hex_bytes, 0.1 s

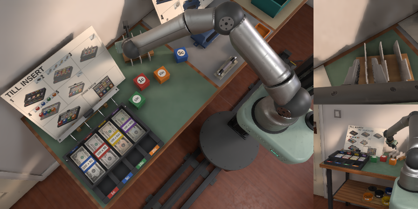R -138 949 649, -22 74 64, 95 1 32, 24. Base. Camera 1038, 1 94 33, 100 -1 0

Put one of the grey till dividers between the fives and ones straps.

7BF7F686780D8037F1C7A800800800
